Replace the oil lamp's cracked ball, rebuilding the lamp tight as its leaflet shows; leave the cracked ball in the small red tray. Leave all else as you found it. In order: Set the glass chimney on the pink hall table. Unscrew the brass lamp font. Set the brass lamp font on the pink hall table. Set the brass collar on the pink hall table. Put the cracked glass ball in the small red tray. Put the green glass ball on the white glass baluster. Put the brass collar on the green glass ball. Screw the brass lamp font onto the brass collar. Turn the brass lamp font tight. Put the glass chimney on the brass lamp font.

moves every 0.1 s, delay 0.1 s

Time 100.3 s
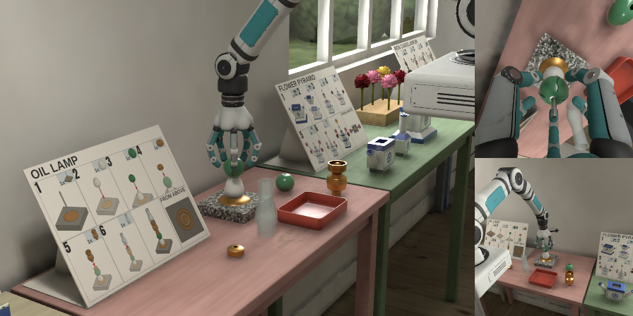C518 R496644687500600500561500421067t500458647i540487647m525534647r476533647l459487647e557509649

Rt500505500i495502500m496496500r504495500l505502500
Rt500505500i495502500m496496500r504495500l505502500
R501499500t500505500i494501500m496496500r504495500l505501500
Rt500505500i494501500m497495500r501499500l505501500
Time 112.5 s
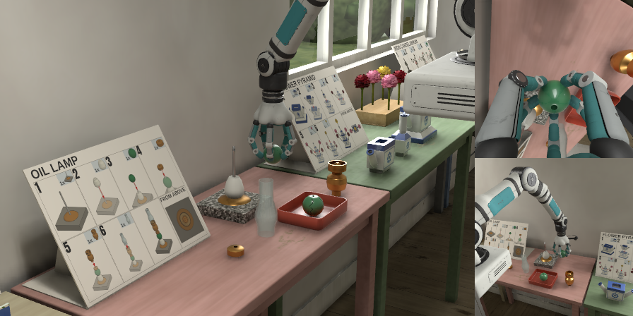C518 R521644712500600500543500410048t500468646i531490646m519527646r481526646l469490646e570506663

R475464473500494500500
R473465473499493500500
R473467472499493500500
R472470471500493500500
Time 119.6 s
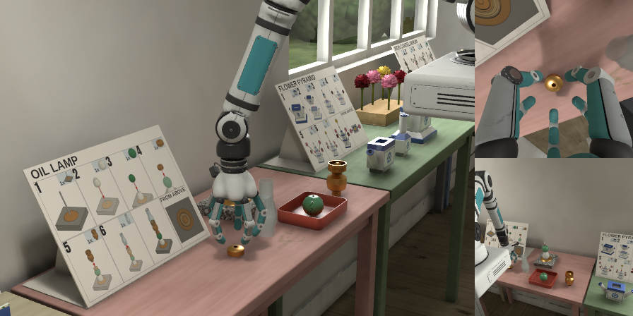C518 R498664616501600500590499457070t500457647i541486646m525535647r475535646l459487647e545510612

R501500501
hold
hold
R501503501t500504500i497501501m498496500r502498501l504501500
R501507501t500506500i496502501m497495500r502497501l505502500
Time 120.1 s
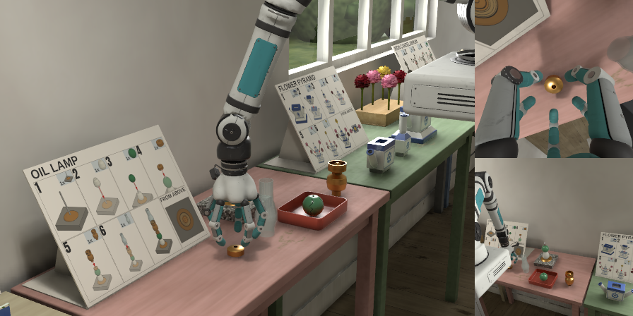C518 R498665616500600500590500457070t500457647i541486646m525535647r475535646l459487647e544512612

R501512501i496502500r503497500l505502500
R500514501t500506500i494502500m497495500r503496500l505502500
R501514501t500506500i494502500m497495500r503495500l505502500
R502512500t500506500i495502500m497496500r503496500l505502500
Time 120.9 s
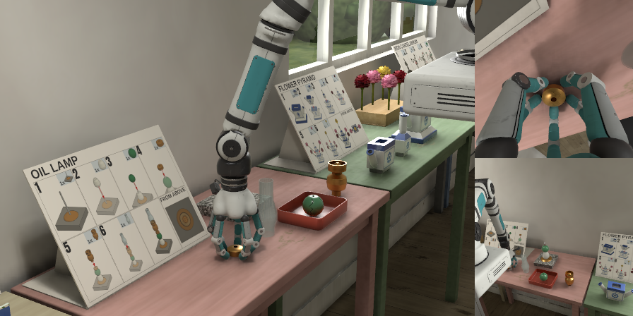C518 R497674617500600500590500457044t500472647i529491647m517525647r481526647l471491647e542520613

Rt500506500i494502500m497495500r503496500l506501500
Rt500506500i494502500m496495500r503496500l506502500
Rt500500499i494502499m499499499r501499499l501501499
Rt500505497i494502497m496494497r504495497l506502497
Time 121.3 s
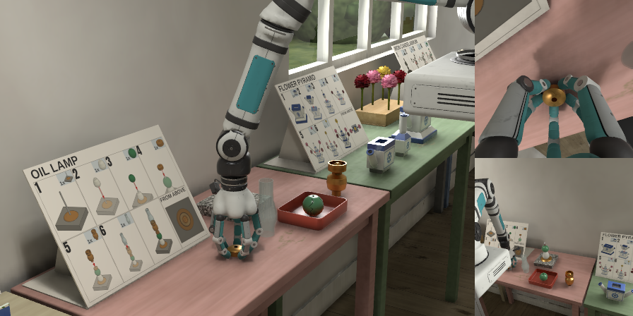C518 R497674617500600500590500457037t500476648i524492648m516522648r483523648l475492648e542520613

Rt500510495i488504493m492488493r508489494l513504493
R501500500t500515493i482506490m488483490r512484491l519506490
Ri482506490m488483490r512484491l519506490
Rm488483490r511484491
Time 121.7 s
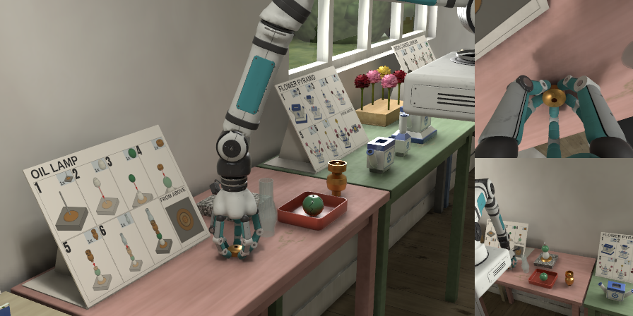C518 R498674616500600500590500457035t500477647i522493647m515521647r484523646l476492646e542520613

hold
hold
R501487501
R501473502
R501459506500502501500
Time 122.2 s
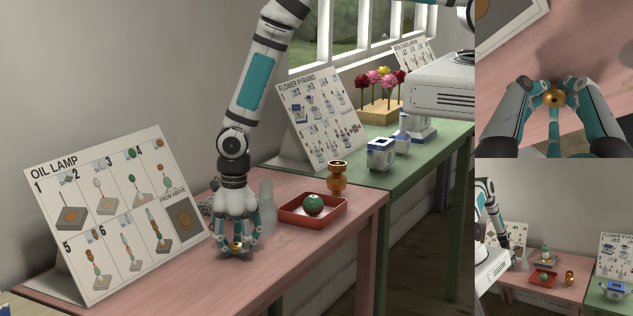C518 R497671617500600500590500457034t500477647i522493647m515521647r484522646l476492646e542518613

R502451511500504500500
R501448518500505500500
R501450525500505500500
R501454533500506499500
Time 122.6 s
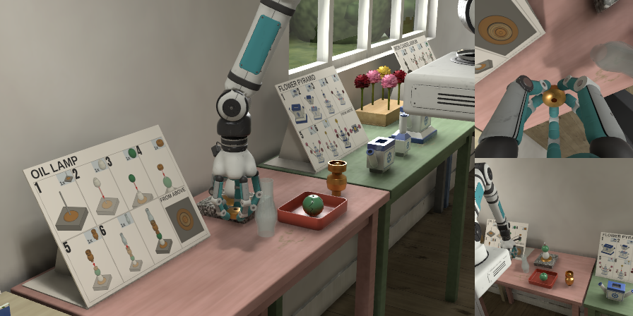C518 R497650623499600500588501452034t500477647i522493647m515521647r484522646l477492646e548502615

R501459538500507499500
R500463542500507500500
R501467545500508500500
R501471549500508499500m489483490l518507491
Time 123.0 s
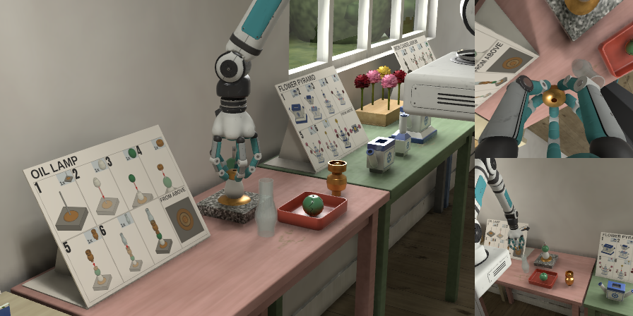C518 R497633640499600500582501443034t500477647i522493647m515521647r484522646l477492646e556490623

R501476551500508499500
R501480552500508500500
R501483553500509500500
R501488554500509500500
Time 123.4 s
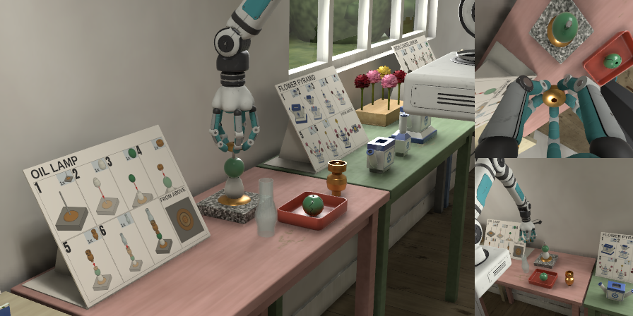C518 R497623662500600500574500433034t500477647i522493647m515521647r484522646l476492646e562487633

R501494554501509500500
R501502547501509500500
R501510537500509500500
R501516521500506500500
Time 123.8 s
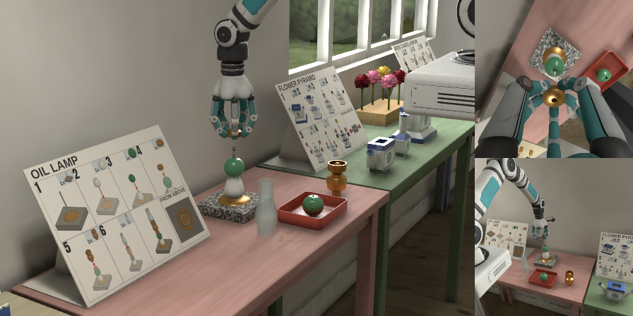C518 R496622682500600500566500425034t500477647i522493647m515521647r484522646l476492646e563492643

R501516507
R502510501
hold
hold
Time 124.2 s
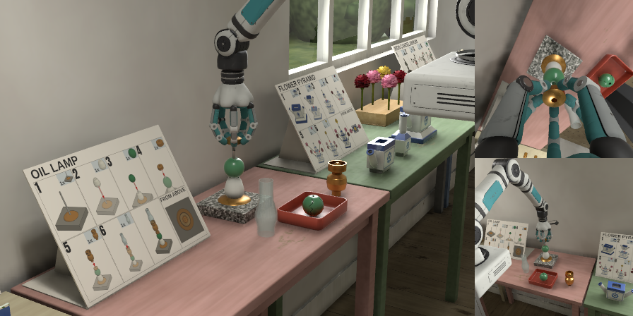C518 R496628688500600500562499421034t500477647i522493647m515521647r484522646l476492646e561499647

hold
hold
R500501499
R500503499
R500505500
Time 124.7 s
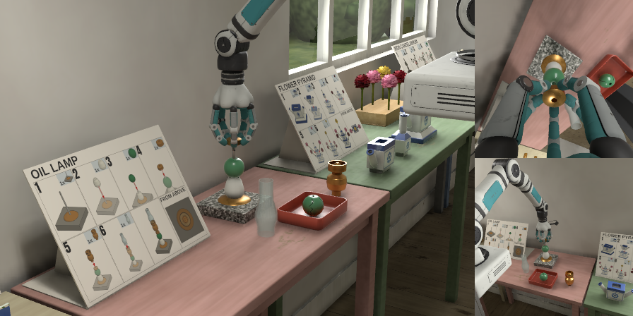C518 R496629687500600500562500421034t500477647i522493647m515521647r484522646l476492646e561499647

R501505500r510483491l517508491
R502504500
R502504500
R501504500
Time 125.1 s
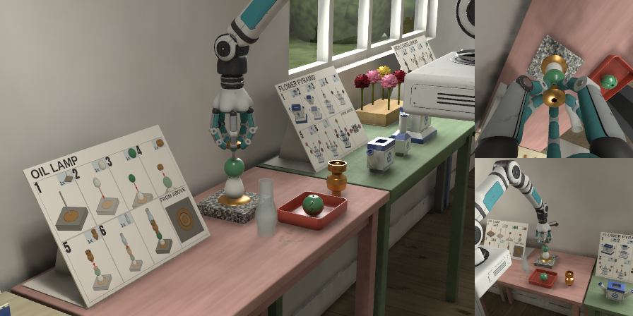C518 R496631687500600500562500421034t500477647i522493647m515521647r484522646l476492646e561500647

R501504500
R501504500
R502506500
R501499500
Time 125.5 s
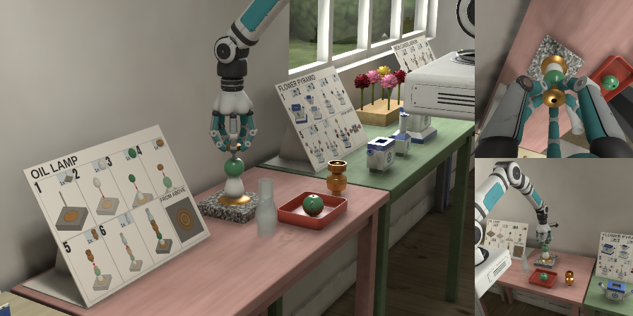C518 R496633687500600500562500421034t500478646i522493646m515521647r484522646l476492646e560502647

hold
hold
hold
hold
hold
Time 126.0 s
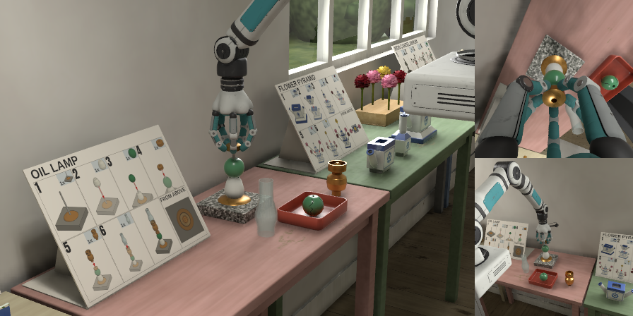C518 R496633687500600500562500421034t500478646i522493646m515521647r484522646l476492647e560502647

hold
R502500500
R503501499
hold
R503502499
R504502500
R504502501
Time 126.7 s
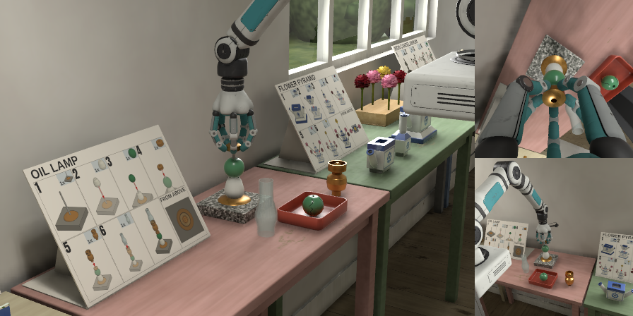C518 R496633687500600500562500421034t500477646i522493646m515521647r484522646l476492647e560501647

R502500501
R501499501
hold
R500499500501500501500
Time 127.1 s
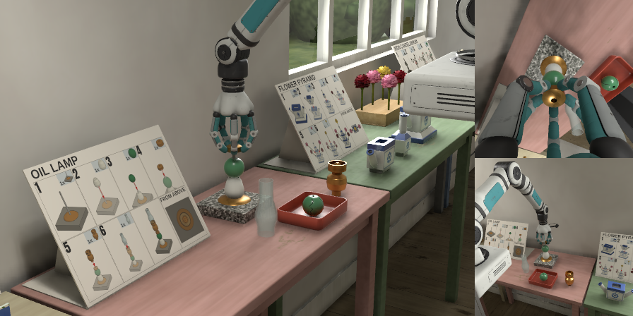C518 R496634688500600500562500421034t500477647i522493646m515521647r483522646l476492647e560502648

hold
R501499499500500500500
R502501499i484506491m490482490r512484490l518508490
R502503500
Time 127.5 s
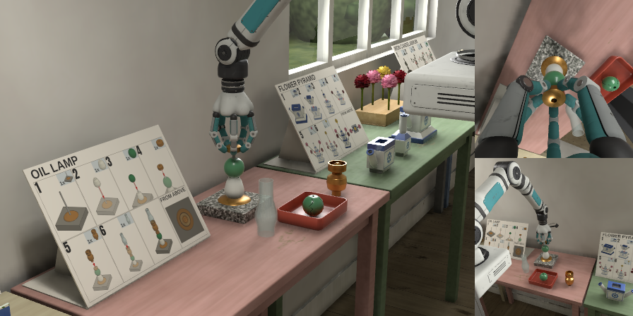C518 R496634687500600500562500421034t500477647i522493646m515521647r483522646l476492647e560502647

R502504501
R502504500
R501504500
R501504500
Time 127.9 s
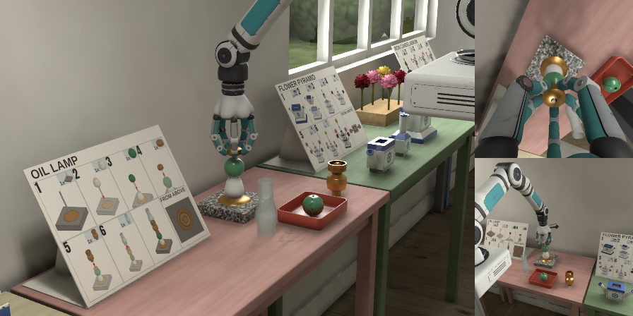C518 R496636687500600500562500421034t500477647i522493646m515520647r484522646l476492646e560503648

R502504500
R502504500
hold
Rm489483490r510483491
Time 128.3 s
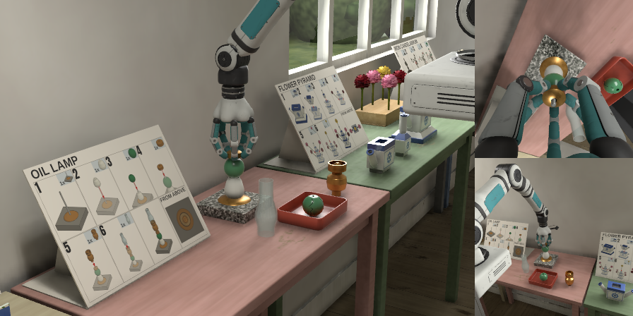C518 R496638687500600500562500421034t500477647i522493646m515520647r484522646l476493646e559504648

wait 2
Rt500509496i489504495m492489494r507489495l512505495
Rt500502499i497501499m498497499r502497499l503501499
Rt500499500i501500500m501500500r500501500l499500500
R501500500500499500500
Rt500499500m501500500r500501500
Ri501500500m500501500r499500500l499500500
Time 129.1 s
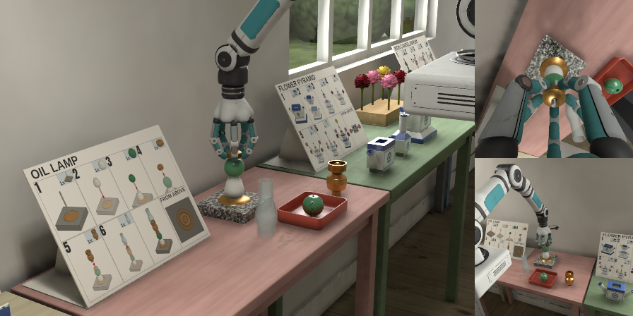C518 R496638687500600500562500422038t500476647i524492647m517522647r483524647l475492647e559505648

R502499500t500496500i503499500m502503500r498502500l496499500
R502497500500499500500t500492499i508497499m504506499r495506499l492497499
R501488500t500489500i510496500m505508500r494508500l490497500
R501477500t500488500i511496500m506509500r493510500l489496500
R504471501500501500500t500489500i511496500m506509500r493510500l489496500
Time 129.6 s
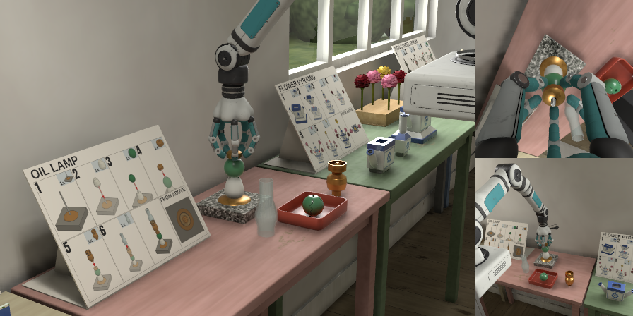C518 R496636687500600500563500422051t500468646i530490646m520527647r480529646l469490646e559503648

R508472503500503500500t500489500i511497500m507509500r493510500l489496500
R521479508500506500500t500489500i511497500m507509500r493509500l490497500
R535488513500509500500m504506500r496505500
R545496516500510500500
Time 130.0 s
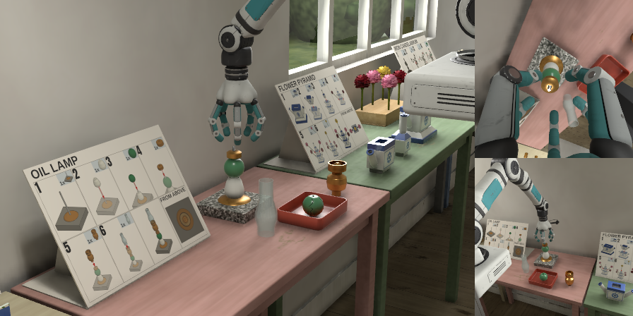C518 R500625689500600501559500419078t500454647i543486646m527537647r472540646l456486647e564494647

R549501518500510500500r500499500
R550504518500509500500
R550506518500509500500
R550508517500509500500r501499500
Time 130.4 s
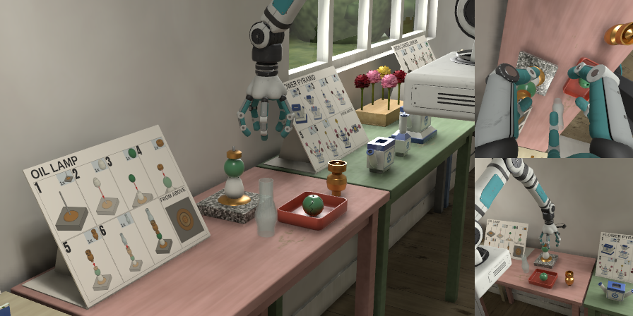C518 R520625697500600501547501412085t500450647i547485646m529540647r470541647l453485646e573487652

R550510517500508500500
R549512518500508499500
R548513518500509499500
R548515517500509500500
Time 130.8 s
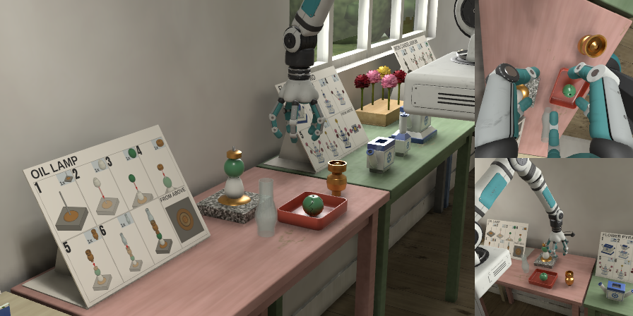C518 R539629704499600500536501407084t500450647i547485646m529540647r470541647l453485646e582485658

R547517516500509500500
R544520515500509499500
R538522513501508499500
R524520508501506500500
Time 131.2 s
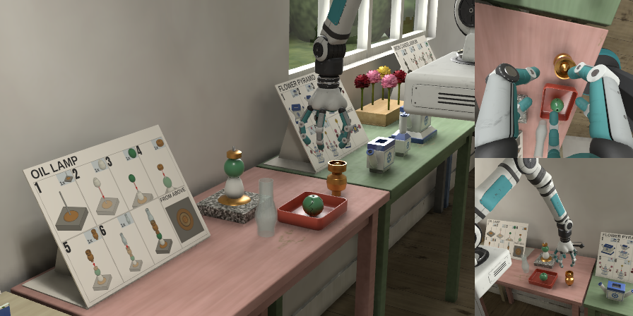C518 R562638712500600500521500402084t500450647i547485646m529540647r470541647l453485646e590488667

R512517502500504500500
R504511500
R501505500501501500500
hold
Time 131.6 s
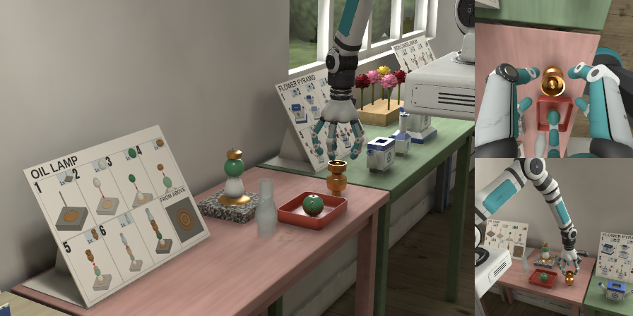C518 R569645715500600500515500401084t500450647i547485646m529540647r471541647l453485646e592493672

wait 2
R500499499
hold
R500499499
R500499498
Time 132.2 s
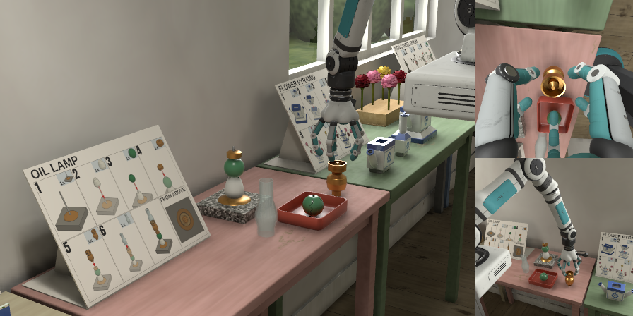C518 R569646715500600501514501401084t500450647i547485646m529540647r471541647l453485646e592494672

hold
hold
hold
R500503499t500504500i497501500m498497500r502497500l503501500
R499507499t500505500i495501500m497495500r503496500l505501500
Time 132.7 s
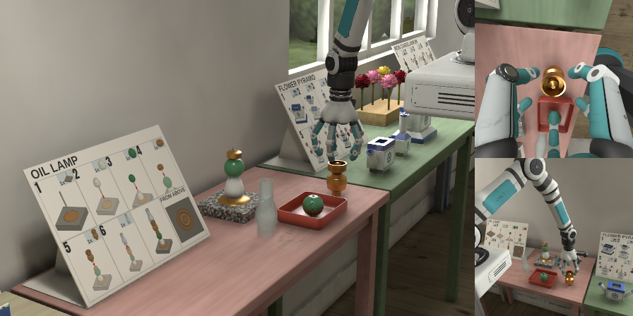C518 R568646715500600501514501401084t500450647i547485646m529540647r471541647l453485646e592493672

R499512499t500505500r503496500
R500515499500500500500t500505500i495501500m497495500r503496500l505501500
R501516499t500505500i495502500m497495500r503496500l505502500
R501513499t500505500m496495500r503496500l505502500
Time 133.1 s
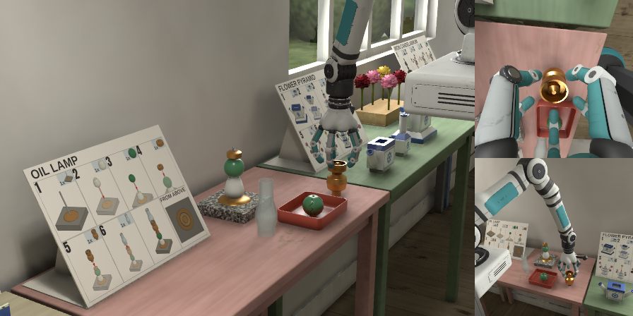C518 R568652714500600500514500401072t500456647i542486646m526535647r474536647l458486647e590498673

R501508499t500505500i496502500m496495500r503496500l505502500
R501504500t500505500i496501500m496495500r503496500l505502500
Rt500505500i496501500m496495500r503496500l505502500
Rt500505500i496501500m496495500r503496500l505502500
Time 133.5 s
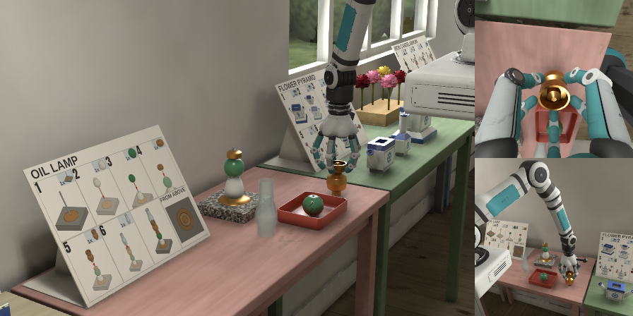C518 R568656714500600500514500401059t500463647i537488646m521529647r477531647l464488647e590501675

Rt500505500i496501500m496495500r503496500l505501500
Rt500505500i496501500m496495500r503496500l505501500
R500499499t500505500i496501500m499499499r503496500l505501500
Rt500500499i496502500r503496500l501500500
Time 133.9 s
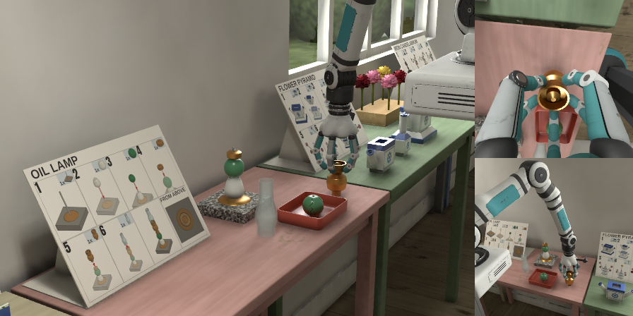C518 R568656714500600500514500401049t500468647i533489646m518526648r481527647l468490647e590501675

Rt500500499i496502500r503496500
Ri498501500r500500499l499500499
Rt500510497i491503496m493491496r506492496l512504496
Rt500517494i482506491m487482491r512484491l522507491
Rt500522490i474508486m483476485r517477485l528509485
Rr516477486l527508486
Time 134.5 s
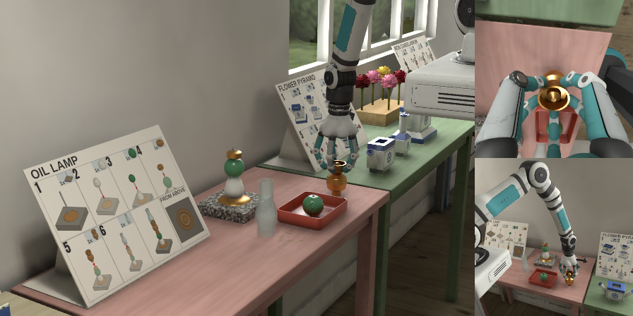C518 R568656714500600500514500401045t500469646i529490646m518525646r482525646l470491646e590501675

R501497499t500520491m484477486
R499488498500499500500l526507486
R496477497500497500500
R485468494500494500500
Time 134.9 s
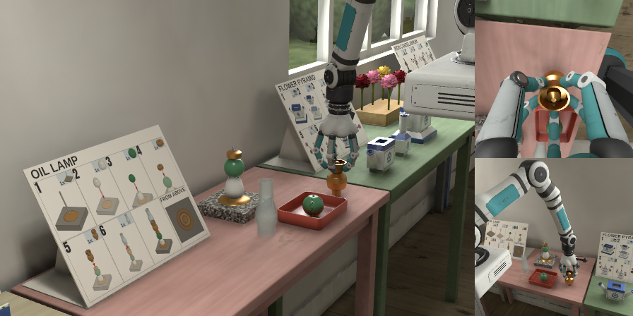C518 R568654714500600500515500401044t500470646i529490646m518525646r483524646l471491646e590500674

R473463489500491500500
R464463486500490500500
R461465485500490500500
R460466484500490500500
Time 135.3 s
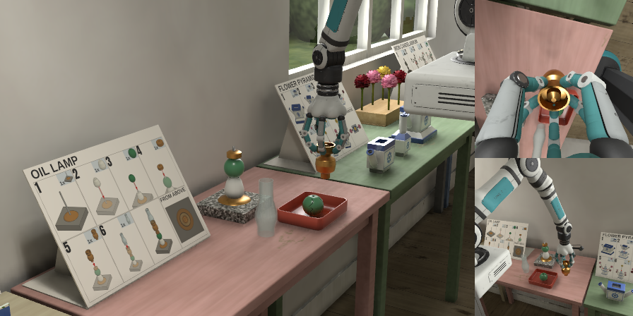C518 R557639710500600501526501404044t500470646i529490646m517525646r483524646l471491646e587490666

R460467484499491500500
R459469484499491500500i476509487r515478486l527506486
R458470484500491500500
R457470484500491501500
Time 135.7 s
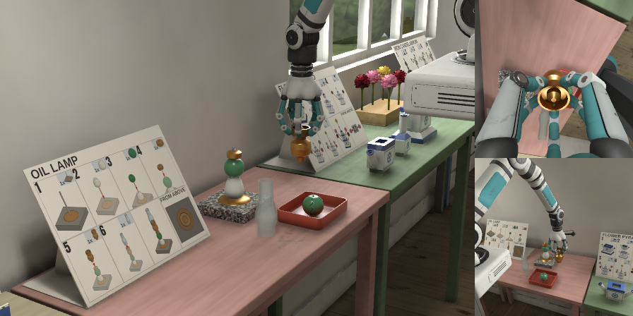C518 R539626703500600500540500408044t500470646i529490646m517525646r483524646l471491646e582483656

R457471483500491501500
R457473483500490500500
R456474483499490500500
R456476483499489500500
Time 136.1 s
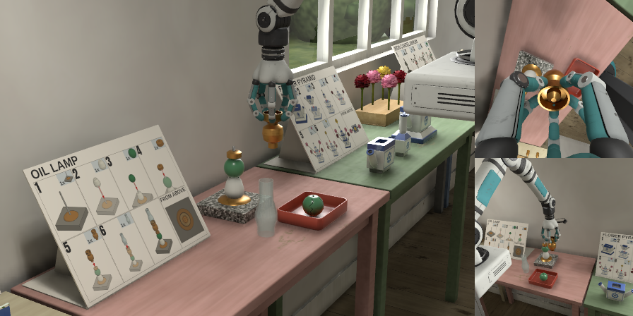C518 R522615697500600501551501414044t500470646i529490646m517525646r483524646l471491646e577481648

R457479484500489501500
R462487486500489501500
R470497488500490500500
R484507494500494500500
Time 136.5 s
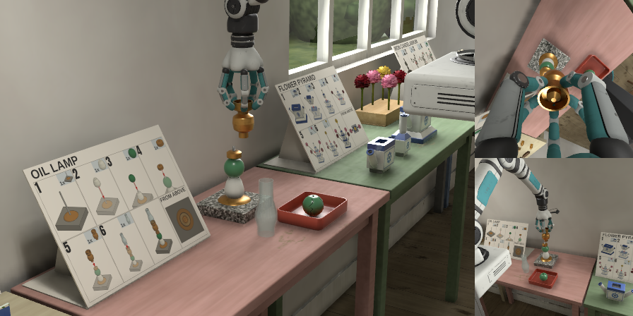C518 R502605689500600501565501424044t500470646i529490646m517525646r483524646l471491646e570483643

R496513498500497501500
R502509501
hold
R502499500
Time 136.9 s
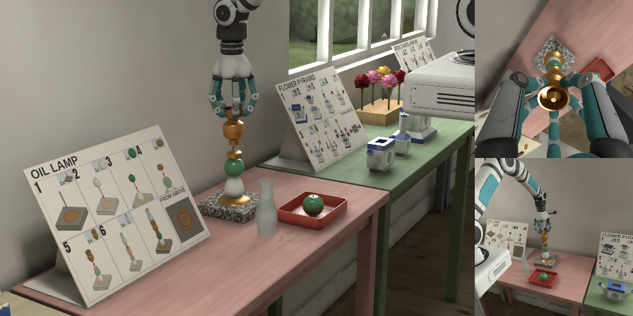C518 R496610687500600501571500429044t500470646i529490646m517525646r483524646l471491646e567487643

hold
hold
hold
R502498501
R503498502
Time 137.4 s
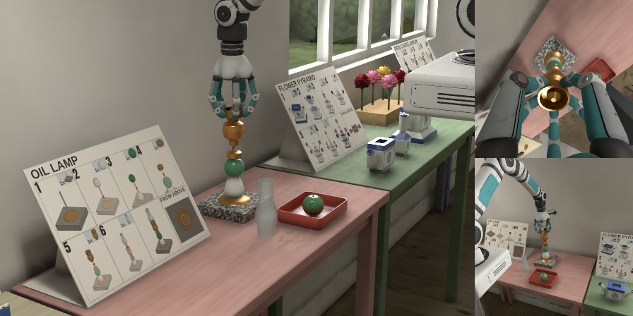C518 R496610687500600501571501429044t500470646i529490646m517525646r483524646l471491646e567487643

Ri476509487m485477486r514477486l527505486
hold
hold
R501499499
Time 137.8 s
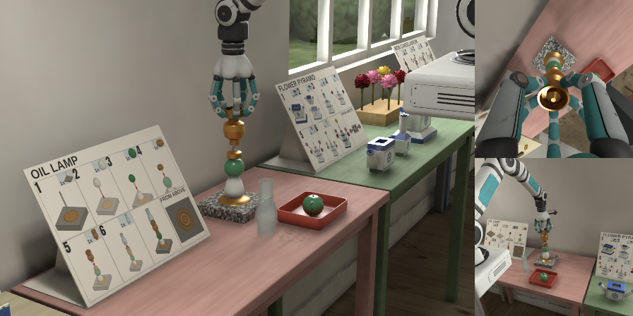C518 R496610687500600501571501429044t500469646i529490646m517525646r482524646l471490646e567487643

R501501498
R501503498
R501503500
R501502501
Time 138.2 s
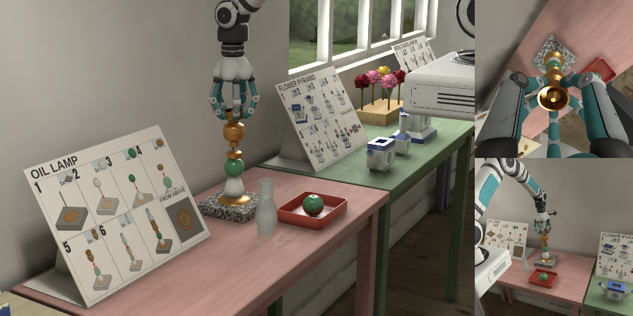C518 R496611687500600501571501429044t500469646i529490646m517525646r482524646l471490646e567488643

R501503500
R501503500
R502503500
R502502500
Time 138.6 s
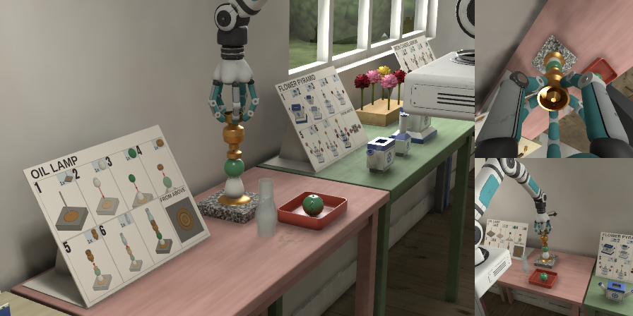C518 R496613687500600501571501429044t500469646i529490646m517525646r482524646l471490646e566489643

hold
hold
R501500500500522500500
R501500500500544500500m486477487r515479487
R501501500500552500500
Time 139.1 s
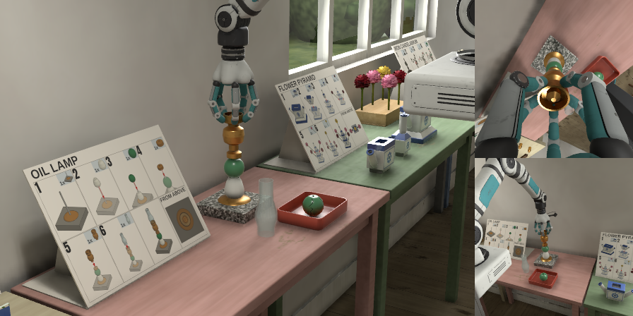C518 R496613687499600501561501421044t500469646i529490646m517525646r482524646l471490646e566489643

R501501500499552499500
R502500500499552499500
R502501500500552500500
R502501500500553500500
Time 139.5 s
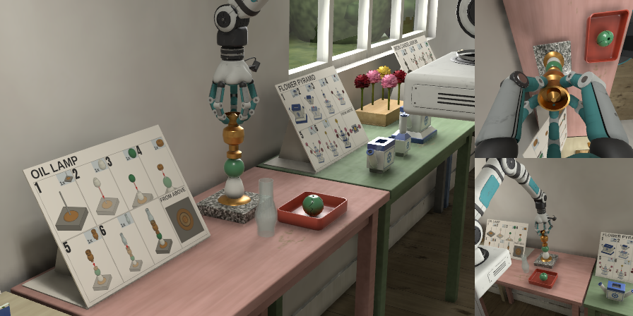C518 R496613687500600500487500401044t500469646i529490646m518524646r483524646l471491646e566489644

R502500500500553500500
R502501500500552500500
R502501500499552500500
R502501500499552500500
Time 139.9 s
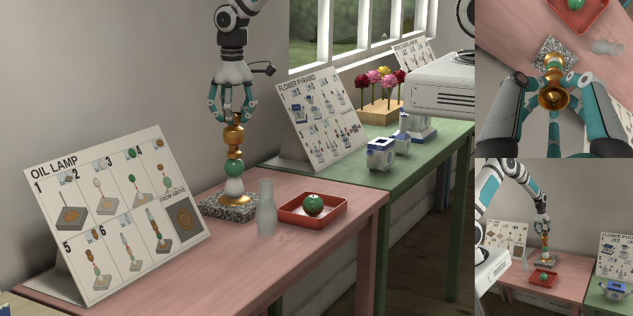C518 R496613687500600501420501440044t500469646i529490646m518524646r483524646l471491646e566489643

R502501500499552500500
R502500500500552500500
R502500500500553500500
R502501500499553500500
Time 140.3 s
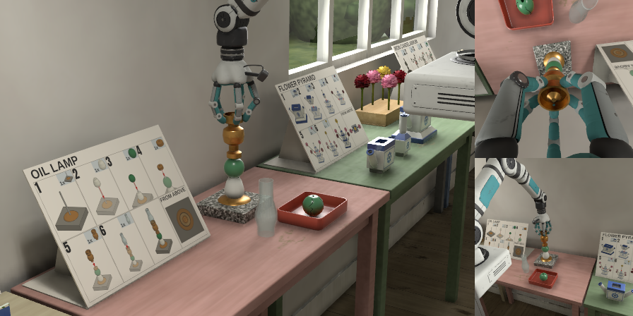C518 R496613687500600501401500515044t500470646i529490646m518524646r483524646l471491646e566490644

R502501500499552500500
R502500499500552500500
R502501499500552500500
R502501499500552500500
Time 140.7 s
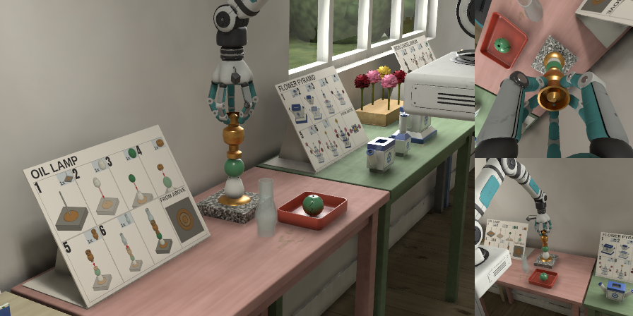C518 R496613687501600500441500581044t500470646i529490646m518525646r483524646l471491646e566490644

R502500499500552500500
R502501499500552501500
R502501500500553501500i475509487r514477487l527504487
R501500500500553500500
